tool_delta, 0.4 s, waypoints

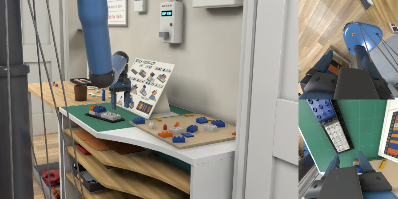R -134 376 1738, 0 100 0, 82 0 57, 58. L -573 351 1534, -2 100 -8, 90 -2 -43, 94. Base. Camera 451, 0 19 98, 100 -1 0

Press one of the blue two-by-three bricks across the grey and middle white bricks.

R395532518500499517500 L500500500 B500500500
